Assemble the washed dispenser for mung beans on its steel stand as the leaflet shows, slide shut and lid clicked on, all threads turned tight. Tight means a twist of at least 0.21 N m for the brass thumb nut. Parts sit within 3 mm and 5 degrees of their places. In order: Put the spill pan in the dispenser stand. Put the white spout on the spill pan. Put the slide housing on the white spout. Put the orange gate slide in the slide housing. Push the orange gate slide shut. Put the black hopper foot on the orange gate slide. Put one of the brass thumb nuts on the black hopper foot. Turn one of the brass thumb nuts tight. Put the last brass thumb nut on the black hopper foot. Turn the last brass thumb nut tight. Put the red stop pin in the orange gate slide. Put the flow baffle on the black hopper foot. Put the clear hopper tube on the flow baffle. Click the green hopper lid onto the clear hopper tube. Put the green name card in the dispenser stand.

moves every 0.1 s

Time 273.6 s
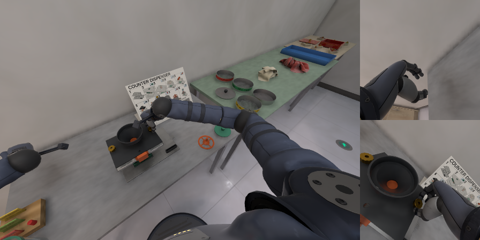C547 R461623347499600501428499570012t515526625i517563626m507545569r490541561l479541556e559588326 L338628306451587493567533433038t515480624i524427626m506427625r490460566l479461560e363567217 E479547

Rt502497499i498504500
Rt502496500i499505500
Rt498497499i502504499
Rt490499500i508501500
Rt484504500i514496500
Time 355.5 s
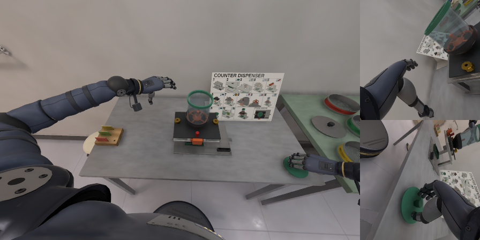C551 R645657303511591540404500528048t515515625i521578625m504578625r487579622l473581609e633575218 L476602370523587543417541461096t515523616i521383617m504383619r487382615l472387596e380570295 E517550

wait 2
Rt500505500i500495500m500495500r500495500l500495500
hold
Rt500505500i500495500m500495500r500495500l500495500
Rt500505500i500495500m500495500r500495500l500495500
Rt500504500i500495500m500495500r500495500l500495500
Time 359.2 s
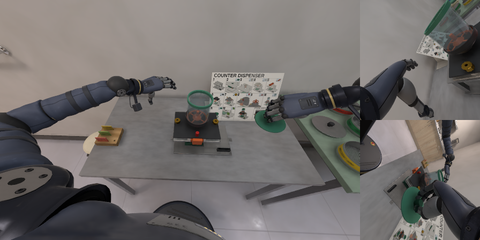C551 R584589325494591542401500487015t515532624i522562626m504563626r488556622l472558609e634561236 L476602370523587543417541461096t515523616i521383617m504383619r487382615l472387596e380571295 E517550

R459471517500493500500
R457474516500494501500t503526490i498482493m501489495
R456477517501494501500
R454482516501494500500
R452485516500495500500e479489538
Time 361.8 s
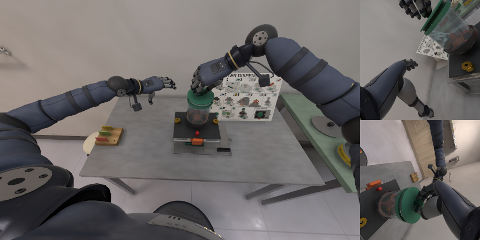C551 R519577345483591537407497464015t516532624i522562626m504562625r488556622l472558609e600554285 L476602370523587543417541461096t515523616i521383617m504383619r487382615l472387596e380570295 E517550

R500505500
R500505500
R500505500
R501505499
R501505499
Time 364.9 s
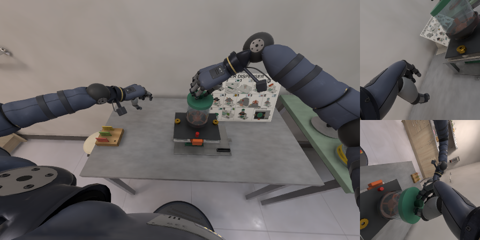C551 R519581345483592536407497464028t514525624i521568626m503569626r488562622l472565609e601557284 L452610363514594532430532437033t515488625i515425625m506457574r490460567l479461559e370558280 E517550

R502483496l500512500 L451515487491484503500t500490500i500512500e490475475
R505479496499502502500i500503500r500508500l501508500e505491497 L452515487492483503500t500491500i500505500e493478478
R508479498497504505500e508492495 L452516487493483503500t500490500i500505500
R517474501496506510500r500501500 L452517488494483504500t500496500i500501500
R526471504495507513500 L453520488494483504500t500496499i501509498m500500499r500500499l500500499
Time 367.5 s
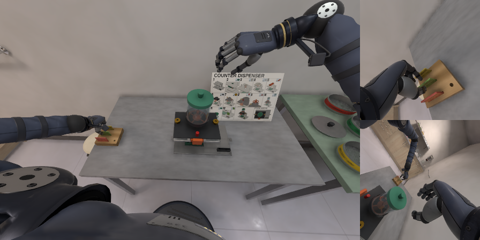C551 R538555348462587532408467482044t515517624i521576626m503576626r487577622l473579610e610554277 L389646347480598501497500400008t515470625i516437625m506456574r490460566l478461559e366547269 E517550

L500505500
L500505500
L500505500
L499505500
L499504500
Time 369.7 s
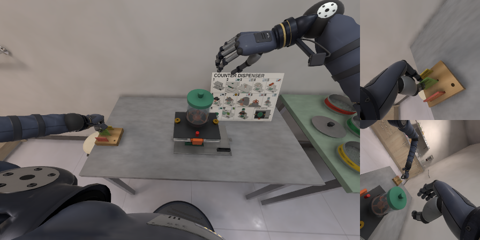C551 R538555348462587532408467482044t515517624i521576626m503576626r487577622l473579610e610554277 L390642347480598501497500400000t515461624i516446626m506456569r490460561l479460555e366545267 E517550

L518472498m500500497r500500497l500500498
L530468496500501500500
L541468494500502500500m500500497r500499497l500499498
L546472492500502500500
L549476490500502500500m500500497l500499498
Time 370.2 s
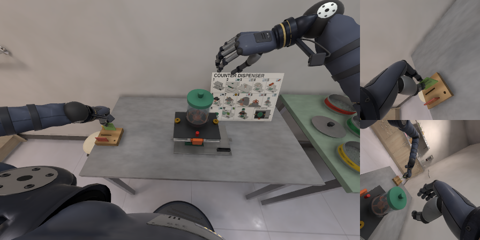C551 R538555348462587532408467482044t515517624i521576626m503576626r487577622l473579610e610554277 L407626345480598501495500400000t515461624i516446626m506456565r490459557l479459552e366543266 E517550

L550480489500502500500m500499498r499499499
L550482489500502500500
L551484488499502500500
L552485487499502500500r500499499l500499500
L552486487500502500500
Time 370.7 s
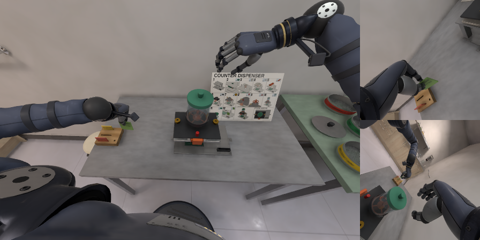C551 R538555348462587532408467482044t515517624i521576626m503576626r487577622l473579610e610554277 L435616338480598502491500400000t515461625i516446626m506455563r490458556l478459551e370556279 E517550

L552488486500502500500e527535545
L552490485500503500500
L552490485
L553491485499502500500
L553492485499502501500e559523547
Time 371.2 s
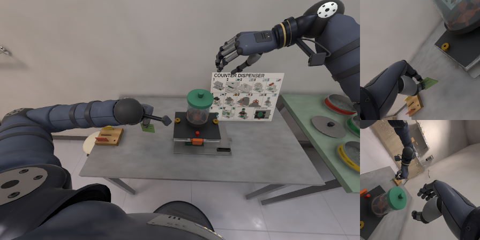C551 R538555348462587532408467482044t515517624i521576626m503576626r487577622l473579610e610554277 L464610330480598503486500401000t515461625i516446626m506455563r490458556l478458551e391575305 E517550

L553492485500502501500e562506545
L554492485500503500500e561481543
L553493484e561464539
L552493484500502500500e564464530
L552493485500502500500e564468521
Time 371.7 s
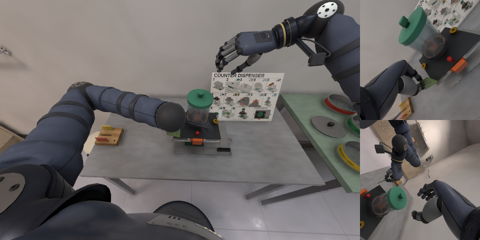C551 R538555348462587532408467482044t515517624i521576626m503576626r487577622l473579610e610554277 L494606322480598504482500402000t515461624i516446626m506455563r490458556l478458551e425566327 E517550

L553493485499502500500e562469514
L554494486499502499500e562466506
Re500501500 L554494487e559462500
Re501497499 L553493488500501499500e557460493
L553493490500501500500e555461487
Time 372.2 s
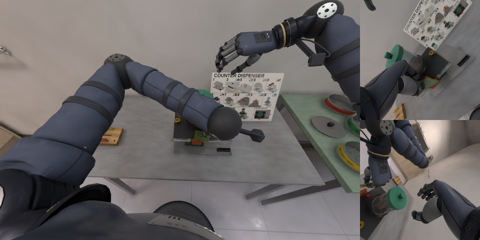C551 R538556348462587531408466482044t515517624i521576626m503576626r487577622l473579610e610554277 L520603316480598504480500402000t515461625i516446626m506455563r490458556l478458551e459546330 E517550

L554494493e551469483
L554496497500500499500e545491484
L551499503500498499500e540507485
L544505509500496499500
L533515516500495499500e525523490
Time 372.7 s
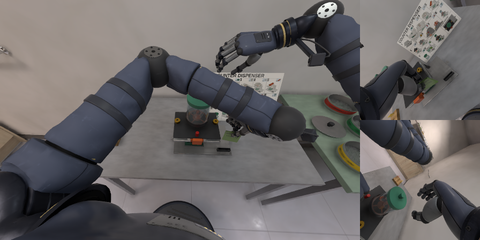C551 R538556348462587532408466482044t515517624i521576626m503576626r487577622l473579610e610553277 L551602315479598503483500401000t515461625i516446626m506455563r490458556l478458551e484541321 E517550

L522527520500494499500e515537495
Re501500500 L511541520500494499500e507548497
L504550518500494499500e501554497
L500554514500495499500e499556494
L498553509501497500500e497550492
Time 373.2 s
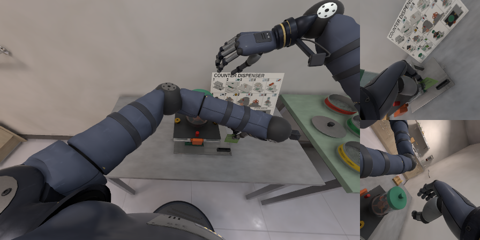C551 R538556348462587532408467482044t515517624i521576626m503576626r487577622l473579610e610553277 L559624324479598500494499400000t515461625i516446626m506455563r490458556l478458551e489566318 E517550

L498547505501498500500e496543490
L498539502500498499500e497538489
L498530501500498499500e498527491
L498520501t503490497i502510497r500499500e499517494
L499509500
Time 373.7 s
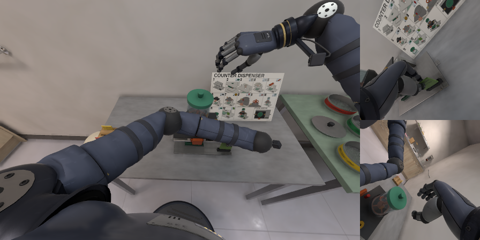C551 R538555348462587532408467482044t515517624i521576626m503576626r487577622l473579610e610553277 L558642326480598500497499400000t515461624i516446626m506455563r490457556l478458551e488583313 E517550

hold
hold
hold
hold
L500500500501500500500
hold
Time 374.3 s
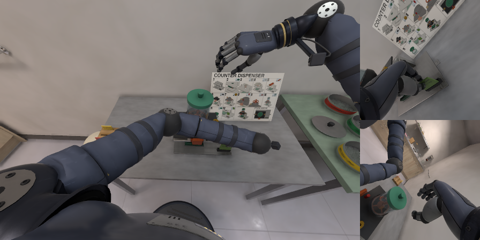C551 R538555348462587532408466482044t515517624i521576626m503576626r487577622l473579610e610553277 L558643326480598501497500400000t516461625i517447626m506455563r490457556l478458551e488583312 E517550

L500500500502499500500
L499501500
L499501499502499500500
L500500500502499500500e501504497
L500500500e500507496
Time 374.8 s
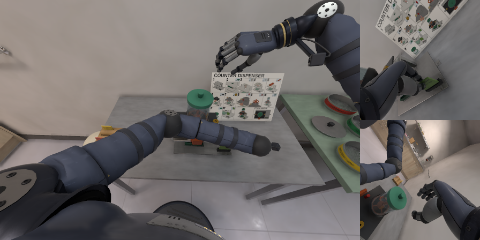C551 R538555348462587532408466482044t515517624i521576626m503576626r487577622l473579610e610553277 L558644326480598504499503400000t516461625i517447626m506455563r490457556l478458551e488584312 E517550

L500501499502499500500e500507496
L499501500e500506497
L500501500502500500500
L500501500502499500500
L500500499502499500500
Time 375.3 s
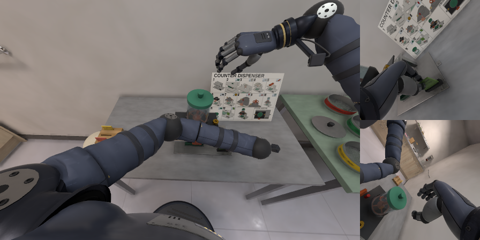C551 R538556348462587532408467482044t515517624i521576626m503576626r487577622l473579610e610553277 L558644326480598507500507400000t516461625i517447626m506455563r490457556l478458551e488587310 E517550

L499500500502499500500
L499501500
L499503500501500500500
L500504500501500500500
L500505500
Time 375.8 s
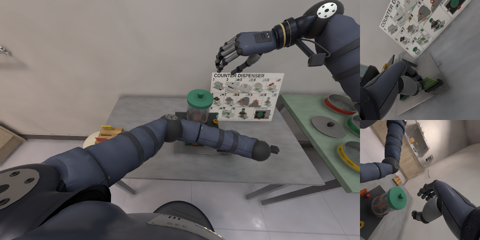C551 R538556348462587532408467482044t515517624i521576626m503576626r487577622l473579610e610553277 L558646326479597509501509400000t516461625i517447626m506455563r490457556l478458551e489588309 E517550

L500506500
L500506500
L500506500
L500505500e499508496
L500505500e498510495
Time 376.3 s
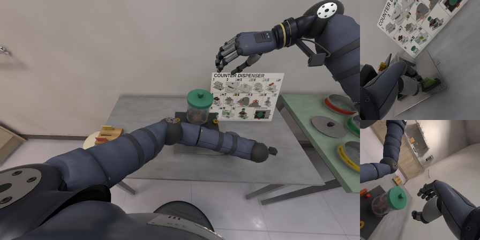C551 R538556348462587532408466482044t515517624i521576626m503576626r487577622l473579610e610553277 L558649326480597509501509400000t516461625i517447626m506455563r490457556l478458551e489590308 E517550

L499504500e499508496
L499502500e499503499
hold
hold
R509506499 Lt502491497i501508497
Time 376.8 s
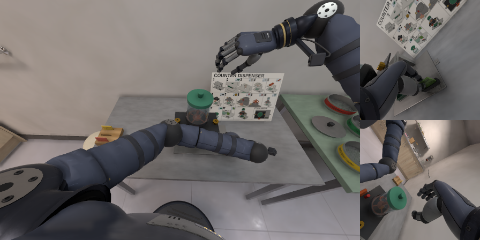C551 R538556347462587532408467481044t515517624i521576626m503576626r487577622l473579610e610553277 L558649326480597509501509400000t516461625i517447626m506455563r490457556l478458551e488592307 E517550

R521513497501501500500 Lt500497499i500503499
R533521495 Lt500501500i500499500
R541526494501501499500e518513479 L501499499t500502500i500498500
R544529493501501498500e519512475 L501492499t500503500i500497500
R545529493502502498500e518512474 L502482499t501504500i500496500
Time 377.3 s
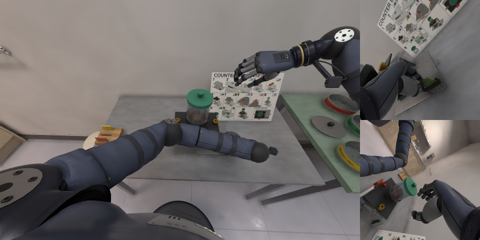C551 R556567345464587534407468483044t515517624i521576626m503576626r487577622l473579610e618560267 L558648326479597509501509400000t516463625i517444626m506455563r490457556l478458551e488591307 E517550

R545528492502503498500 L502473499t500509500i499491500m500499503r500500503l500500502
R545529491501503498500 L501467497t500506500m500500505r500502506l501502505
R545530491501503497500 L497459495500501501500i499495499m500503506r500501504l501503504e499482511
R545529492502503497500 L492452493500502501500i499499499m500502506r500502505l501502505e496470518
R545529492502503497500 L483451490499502500500t499500500m500499504r500502504l500500503e491460523
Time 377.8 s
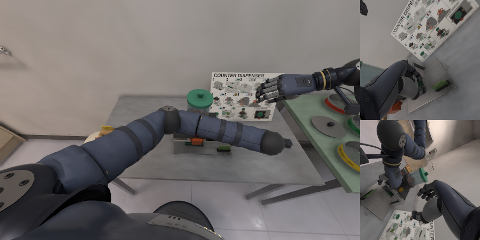C551 R584585340470587540405473487044t515517624i521576626m503576626r487577622l473579610e626566254 L556625323480597510499510400008t516470625i516436625m506457570r490459563l479461557e488581313 E517550

R543529492502504496500 L475454488499502500500m500499504l500500503e486451525
R539526492502504496500 L467459487499502500500r500500502e481447524
R533522493501503497500 L460465487498502500500e473450522
R525516495501502498500 L453474490498503499500m500500501r500500501e465459519
R518512497501502498500e502499496 L449481493498502499500e459462516
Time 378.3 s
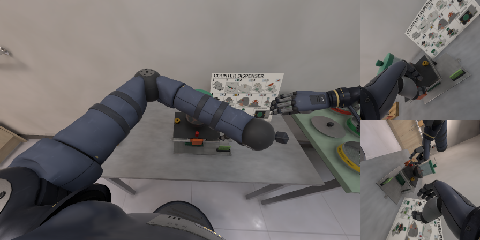C551 R603598337476587544403478492044t515517624i521576626m503576626r487577622l473579610e629570245 L535607317483598509494508401009t515470625i515436625m507456574r490460566l478461559e474557326 E517550

R509506499e501501497 L446489496498502499500e453474513
L445497499498502498500e447490512
L445503503498502497500e440499509
L445509507498501497500l500500501e437502504
L447514512499501497500
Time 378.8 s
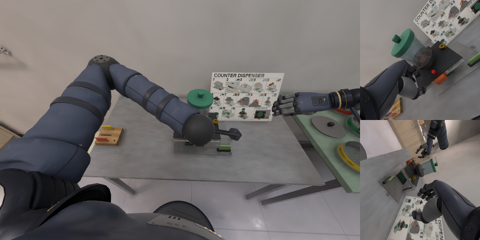C551 R604598337478587544403478493044t515517624i521576626m503576626r487577622l473579610e630569244 L506607318489599507491506401009t515470625i515436625m507456574r490460566l478461559e444550331 E517550

L450516516500501496500
L453520519500501496500
Re500500501 L455522522501502496500e430507477
L458524525501502496500e434506471
L460524527502501495500e440508466
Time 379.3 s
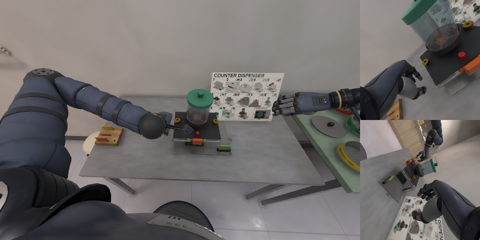C551 R604598337478587544403479493044t515517624i521576626m503576626r487577622l473579610e630569244 L481619330497600509489508401009t515470625i515436625m507456574r490460566l478461560e406554321 E517550

L462525530503501496500e449509465
L464525532504501496500e457506466
L465525534505501496500
L467524535506501496500
L469523537507501497500
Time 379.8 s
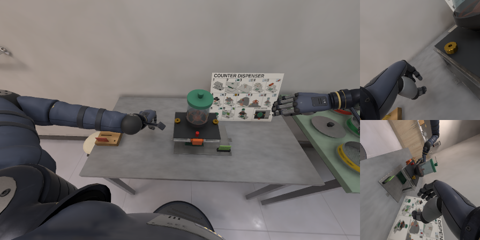C551 R604599337478587544403479493044t515517624i521576626m503576626r487577622l473579610e630570244 L464632347503599516487516402009t515470625i515436625m507456574r490460566l478461560e384558303 E517550

L470522539507502497500
L470521540508502498500
L471519541510501498500
L472517542511502499500e501507500
L473515542512502499500e503507503
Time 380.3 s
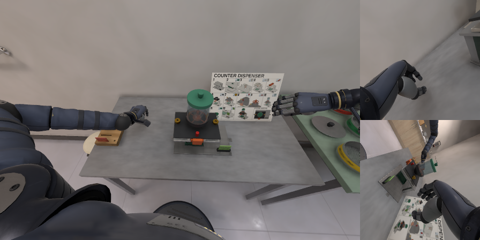C551 R604598337478587544403479493044t515517624i521576626m503576626r487577622l473579610e630569244 L445643371507594534484534408009t515470625i515436625m507456574r490460566l478461560e380561298 E517550

L476511538512502500500
L480508533511501501500
L485504526509501500500
L490502518507501500500
L494501509
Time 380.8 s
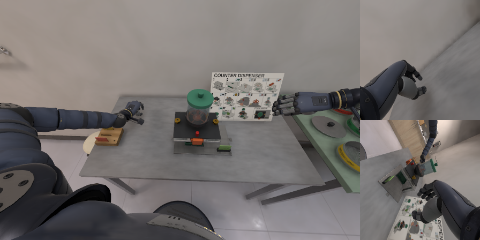C551 R604598337478587544403479493044t515517624i521576626m503576626r487577622l473579610e630569244 L436646385507588547481548414009t515470625i515436625m507456574r490460566l478461560e382566299 E517550

L499500503502500500500
hold
hold
hold
hold
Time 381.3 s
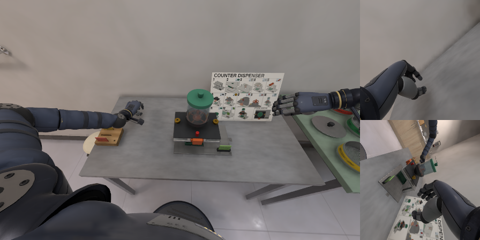C551 R604598337478587544403479493044t515517624i521576626m503576626r487577622l473579610e630569244 L436646386507587549481549415009t515470625i515436625m507456574r490460566l478461560e382566299 E517550

hold
hold
hold
hold
hold
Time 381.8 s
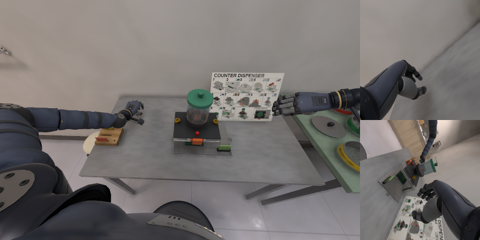C551 R604598337478587544403479493044t515517624i521576626m503576626r487577622l473579610e630569244 L436646386507587549481549415009t515470625i515436625m507456574r490460566l478461560e382566299 E517550

done
